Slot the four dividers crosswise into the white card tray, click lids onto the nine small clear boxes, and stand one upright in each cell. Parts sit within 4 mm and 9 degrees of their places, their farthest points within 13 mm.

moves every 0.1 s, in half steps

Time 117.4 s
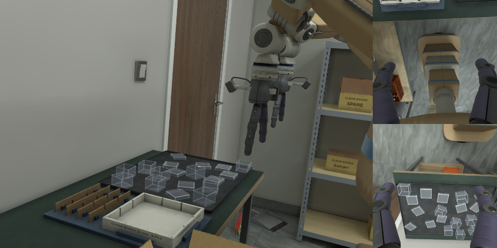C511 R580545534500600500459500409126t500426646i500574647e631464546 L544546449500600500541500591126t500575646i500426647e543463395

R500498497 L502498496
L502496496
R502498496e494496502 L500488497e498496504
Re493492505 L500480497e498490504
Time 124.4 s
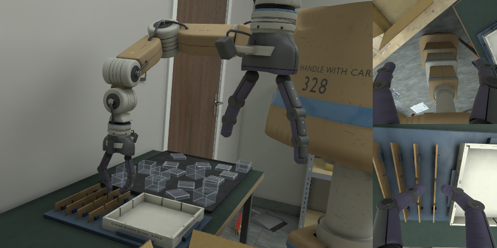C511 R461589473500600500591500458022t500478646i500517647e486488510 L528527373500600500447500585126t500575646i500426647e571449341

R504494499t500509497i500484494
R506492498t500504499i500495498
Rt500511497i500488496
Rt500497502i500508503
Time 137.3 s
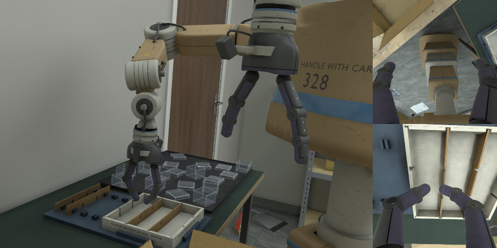C511 R478588460500600500591500458014t500484645i500515646e484490503 L528527373500600500447500585126t500575646i500426647e571448341

R418492551500498500500
R408500558
R407500559t500500501e502492503
R411498558
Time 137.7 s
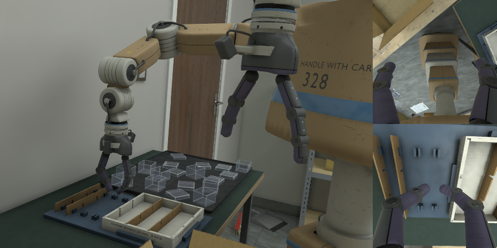C511 R457589472501600500591499458014t500484646i500515646e485489508 L528527373500600500447500585126t500575646i500426647e571448341

R419498552
R443500538
R465498523
R484498512
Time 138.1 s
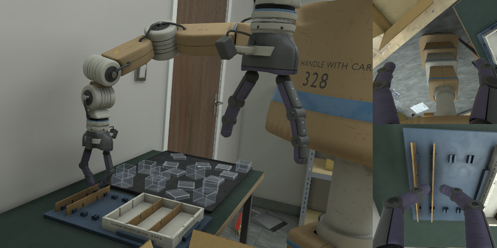C511 R445589480501600500591500459014t500484646i500515646e484489505 L528527373500600500447500585126t500575646i500426647e571447340

R497496502
hold
hold
hold
R499502488
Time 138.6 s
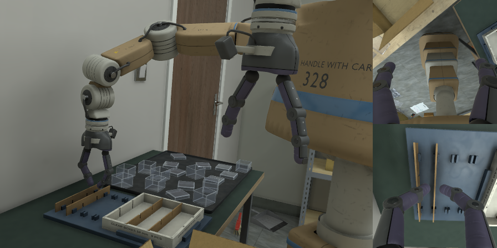C511 R445589480500600500591500459014t500484646i500515646e484490504 L528527373500600500447500585126t500575646i500426647e571447341

R495508479
R494518475
R495526479498500501500t500506500i500496501
R498526487
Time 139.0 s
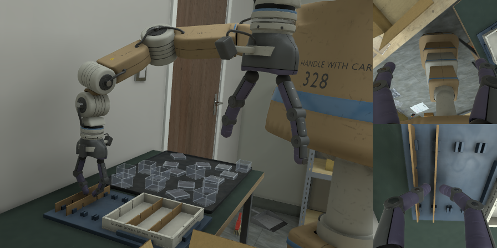C511 R443594475500600500591500459010t500487647i500514647e483493498 L528527373500600500447500585126t500575646i500426647e571447341

R502518496t500506499i500496500
R504508499t500506500i500494500
Rt500505500i500494500
Rt500504500
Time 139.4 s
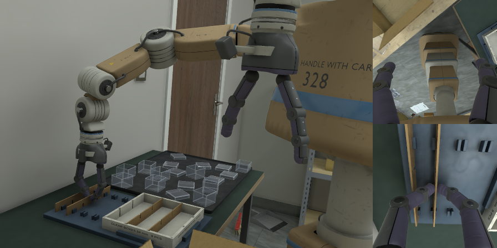C511 R443597475500600500591500459000t500493647i500509648e483495497 L528527373500600500447500585126t500575646i500426647e571447341

R503492500t500502499i500496498
R503478500t500506496i500490494
R504462499500498500500t500510494i500484491
R510452497500494500500t500511494i500484492
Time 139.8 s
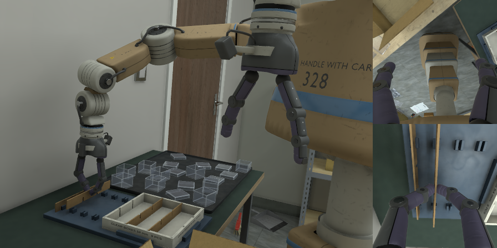C511 R443592475500600500591500460000t500494645i500508646e483493499 L528527373501600500447500585126t500575646i500426647e571447341

R519452492502486499500
R533468481502470499500
R547488469502454499500
R555498466502448499500
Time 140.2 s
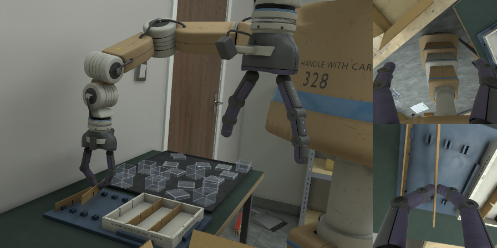C511 R450587470500600501599500485000t500494645i500508646e483488502 L528527373501600500447500585126t500575646i500426647e571447341

R556498465502446499500
R559496466502444499500e499488491
R559496466502442499500e497488485
R556498465503444500500e496494481
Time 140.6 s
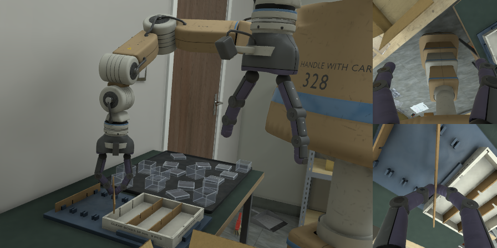C511 R462587463499600502596500526000t500494645i500508646e483486501 L528527373500600500447500585126t500575646i500426647e571448341

R557498462500444500500e495494479
R559498463500444500500
R558498464500444500500
R557498467503444500500e496512473
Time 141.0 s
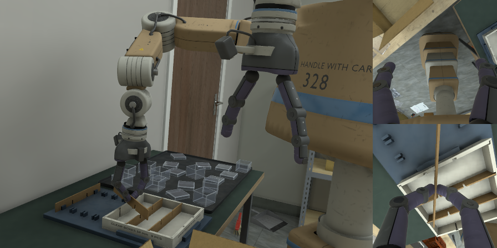C511 R474587455498600502577500564000t500494645i500508646e482484496 L528527373500600500447500585126t500575646i500426647e571448341

R556498465503444500500
R555498466500448500500
R551498469500452500500
R538498478500464500500
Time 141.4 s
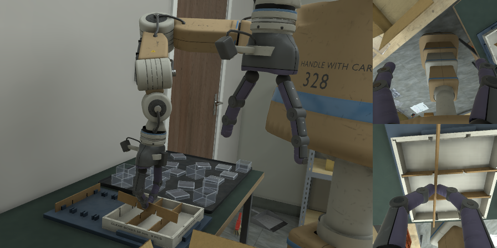C511 R484587448496600502548500588000t500494645i500508646e481486490 L528527373501600500447500585126t500575646i500426647e571448341

R524498485500478500500
R514496492500490500500
R506496498
hold
hold
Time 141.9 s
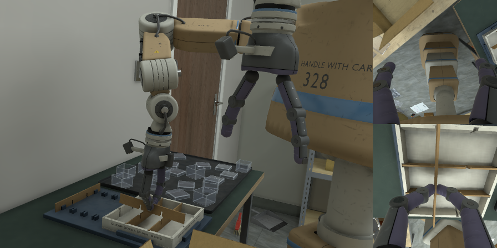C511 R486587447496600502542500591000t500494645i500508646e481486488 L528527373500600500447500585126t500575646i500426647e571448341

hold
R500500500
R500504500499500498500
R500506500
R501506502
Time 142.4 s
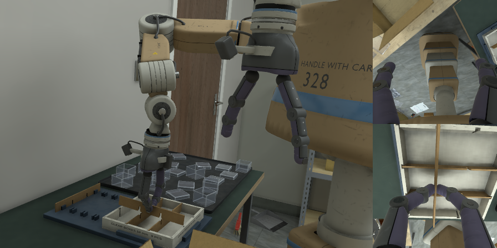C511 R486589447497600501542500591000t500494645i500508646e481487488 L528527373500600500447500585126t500575646i500426647e571448341

R503506500
R504506499
R504506499
R503506498
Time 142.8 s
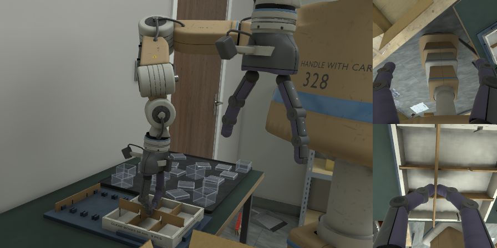C511 R486591447497600501542500591000t500494645i500508646e481488488 L528527373500600500447500585126t500575646i500426647e571448341

R502512499499500498500
R501518502498500497500
R500520503498500497500
R500518500498500497500
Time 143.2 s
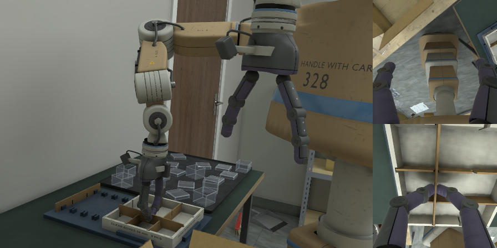C511 R486595447499600500542500591000t500494645i500508646e481491489 L528527373500600500447500585126t500575646i500426647e571448341

R501510502498500497500
R503502500
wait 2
R503496500t500505498i500492497
Rt500499500i500499500
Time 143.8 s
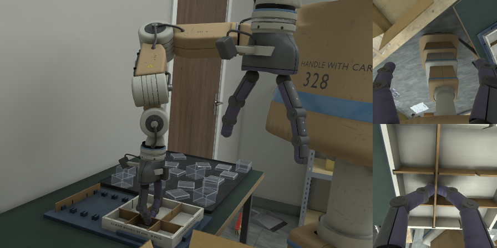C511 R486596447501600499542500591000t500494645i500508646e482492489 L528527373500600500447500585126t500575646i500426647e571448341

R503496498t500498500i500502500
R503494498t500496500i500504500
R503484500t500493500i500507500
R501472502t500493500
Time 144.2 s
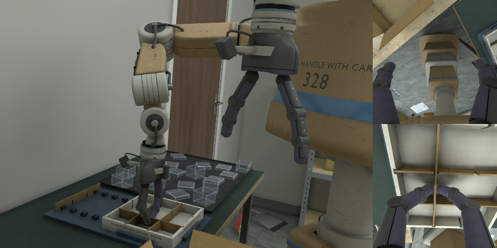C511 R486595447501600499542500591006t500489646i500512646e482491490 L528527373501600500447500585126t500575646i500426647e571448341

R496462505500506500500i500504500
R486458512500516500500t500498500i500501500
R469470525502532499500
R452488536503546500500
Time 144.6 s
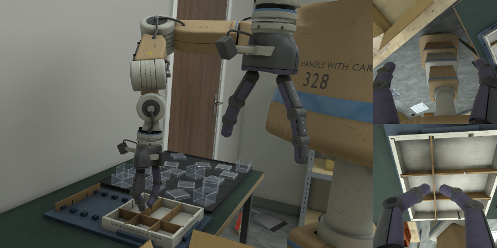C511 R482588450501600499553500585014t500484646i500515646e482487495 L528527373500600500447500585126t500575646i500426647e571448341

R447498543500552500500
R444498545500554500500
R442498546501558502500
R444498545501556502500e503498515
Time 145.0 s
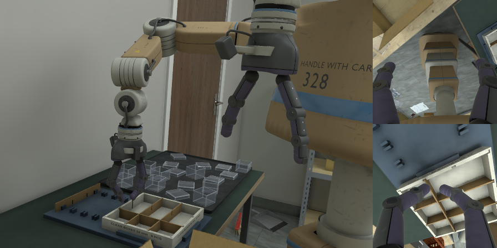C511 R469588460501600499583500556014t500484646i500515646e483488502 L528527373500600500447500585126t500575646i500426647e571448341

R444498545501556502500
R441498544501556502500
R444500545501556502500
R444498545501556502500
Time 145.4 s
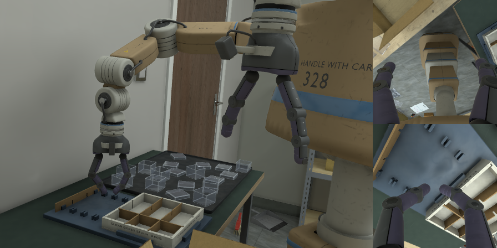C511 R456589469501600500598500517014t500484646i500515646e484488505 L528527373500600500447500585126t500575646i500426647e571447341

R444498545501554502500
R444498545501554502500
R446496541501552502500
R453496538501548502500
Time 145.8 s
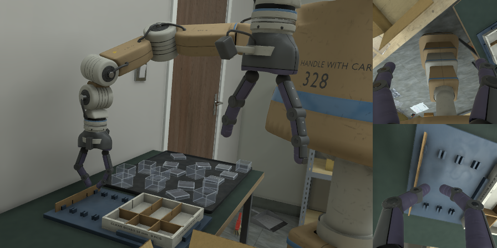C511 R443589479501600500597499477014t500484646i500515646e484491502 L528527373500600500447500585126t500575646i500426647e571447341

R465498527501536502500
R480498517501522502500
R493496507501510502500
hold
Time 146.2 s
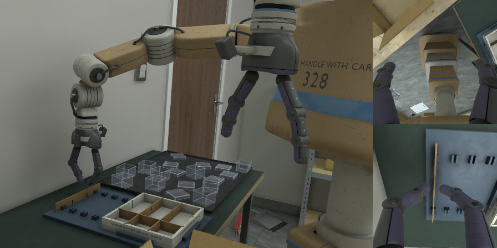C511 R437589484500600500591500459014t500484646i500515646e483493499 L528527373500600500447500585126t500575646i500426647e571447340

hold
R499500488
R494508477
R493520476
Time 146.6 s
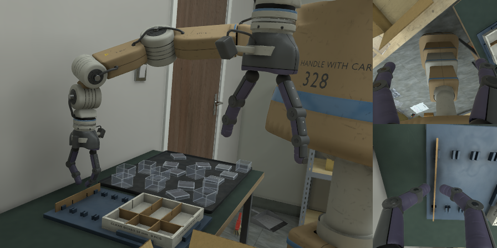C511 R436590481500600500591500459014t500484646i500515646e482494495 L528527373500600500447500585126t500575646i500426647e571447341

R495526479t500504500i500495500
R499524488
R505518497t500504500i500495500
R506508501t500504500i500495500
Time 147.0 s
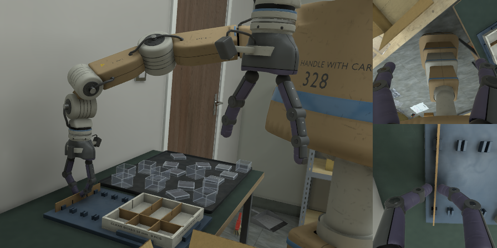C511 R434596479500600500591500459006t500488646i500511647e483499488 L528527373500600500447500585126t500575646i500426647e571447341

Rt500504500i500495500
Rt500504500i500495500
R507492500t500504500i500499500
R507478500t500503498i500494497
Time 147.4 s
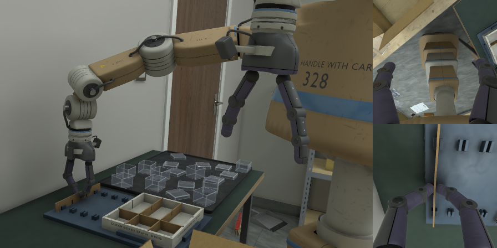C511 R434596478500600500591500459000t500491646i500508647e483500488 L528527373500600500447500585126t500575646i500426647e571447341

R507462500t500506497i500488494
R513450498500494500500t500509495i500482491
R525450494500486500500i500484492
R545470488500470500500t500510496
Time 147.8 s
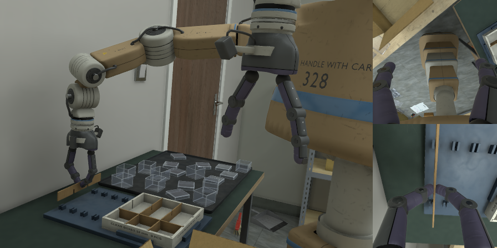C511 R436588478500600500593501464000t500492645i500506646e482492495 L528527373501600500447500585126t500575646i500426647e571447341

R562486480502454499500
R573496478502446499500
R576498476502444499500e506482525
R574498477502446499500e504484517
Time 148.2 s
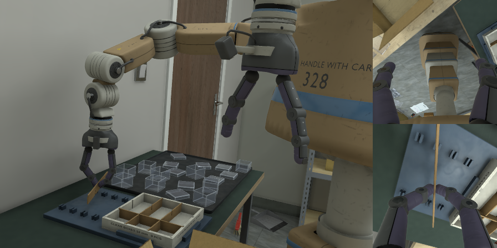C511 R450587473499600501600501501000t500492646i500506646e484488505 L528527373501600500447500585126t500575646i500426647e571448341

R574498477502446499500
R574496477502444499500
R574498477502444499500
R574498477502444499500
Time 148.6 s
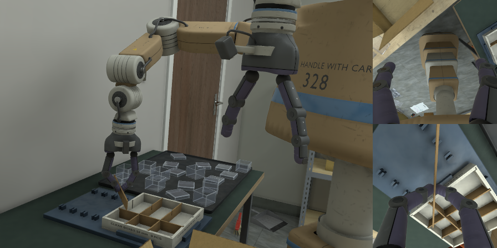C511 R466587468498600502591501541000t500492646i500506646e485486508 L528527373501600500447500585126t500575646i500426647e571448341

R574498477502444499500
R574498477502444499500
R574498477500446500500
R571498479500448500500
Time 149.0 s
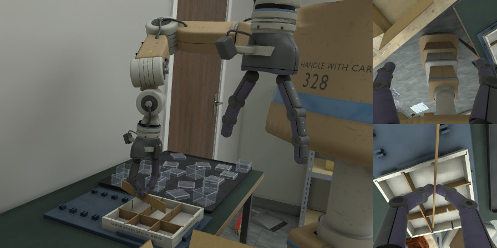C511 R481587463497600502566500575000t500492646i500506646e484487506 L528527373501600500447500585126t500575646i500426647e571448341

R565498481500452500500
R548498485500464500500
R532498490500476500500
R515498494
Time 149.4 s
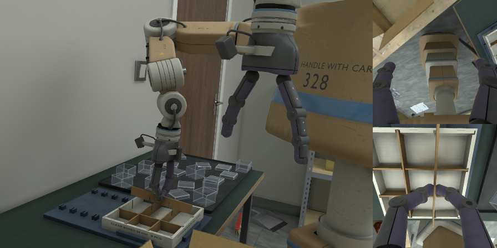C511 R492587460496600501543501590000t500492646i500506646e483488502 L528527373500600500447500585126t500575646i500426647e571448341

hold
hold
R503496500500500500500
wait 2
R502500499
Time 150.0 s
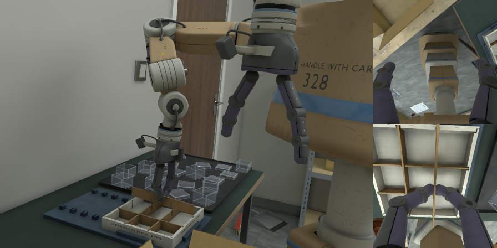C511 R492587460496600501541500591000t500492646i500506646e483488502 L528527373500600500447500585126t500575646i500426647e571448341

R503504500e498496494
R503506500499500498500e500500497
R501506502
R503506500
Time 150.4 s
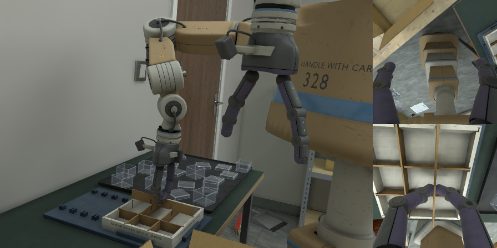C511 R492589460497600501542501591000t500492646i500506646e483488502 L528527373500600500447500585126t500575646i500426647e571448341

R504506499
R506506498
R504506499
R503512500500500497500
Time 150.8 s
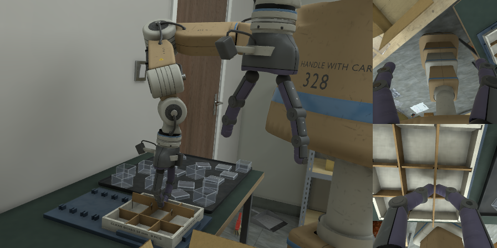C511 R492591460497600501541500591000t500492646i500506646e483489501 L528527373500600500447500585126t500575646i500426647e571448341

R500520500499500496500
R500520500498500497500
R501518502498500497500
hold
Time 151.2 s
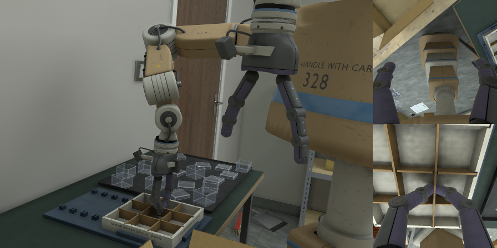C511 R492596461500600500542500591000t500492646i500506646e484492502 L528527373500600500447500585126t500575646i500426647e571448341

R502500499499500498500
hold
hold
R503498500t500507496i500489495
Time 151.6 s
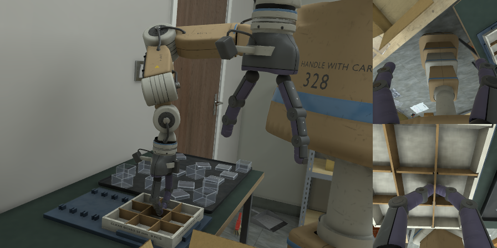C511 R492596460501600500541500591000t500492646i500506646e484492502 L528527373500600500447500585126t500575646i500426647e571448341

R503496500t500503499i500496499
Rt500499500i500501500
R503494500t500497500i500503500
R503482500t500495500i500505500
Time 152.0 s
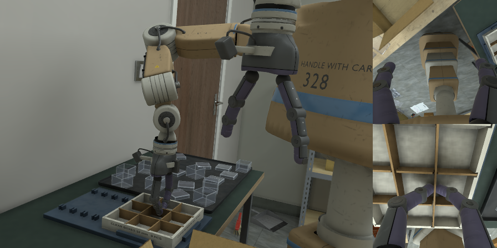C511 R492596461501600500541500591001t500491646i500508647e484492502 L528527373501600500447500585126t500575646i500426647e571448341

R504470502t500493500i500507500
R508460514500506500500t500495500
R511460536500514500500t500495500i500506500
R519476568500526500500t500485500i500516500
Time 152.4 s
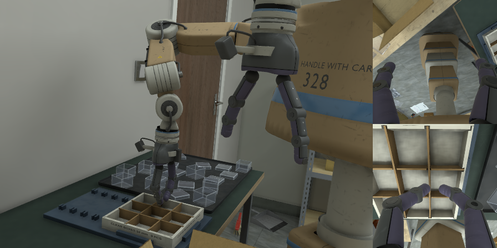C511 R493589464501600499546500589014t500484646i500515647e486488509 L528527373500600500447500585126t500575646i500426647e571448341

R525494595501534502500t500477500i500524500e548510599
R528500608501538502500t500480500
R527500611503540500500
R525500605503540500500
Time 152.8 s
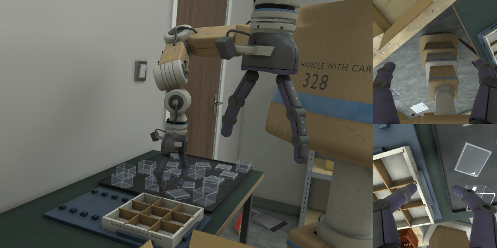C511 R498588487500600499569500573059t500462646i500537647e499490532 L528527374500600500447500585126t500575646i500426647e571448341

R524500596503536500500
R520500574500526500500
R515500546500518500500
R507498520
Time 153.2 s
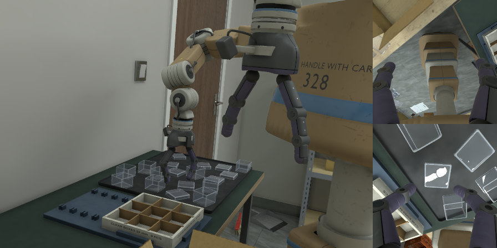C511 R502589503500600499582500557061t500461646i500539647e516490546 L528527373500600500447500585126t500575646i500426647e571448341

hold
hold
hold
hold
